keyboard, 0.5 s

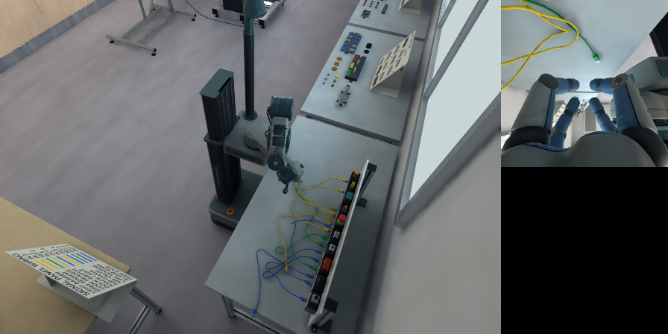R 212 1220 881, 26 74 62, -45 -47 75, 33, tips 0 -26 157, 26 0 157, 0 26 157, -26 0 157. Base. Camera 1385, -1 81 59, 100 1 0

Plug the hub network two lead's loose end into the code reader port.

> d4 f45 w55 q19
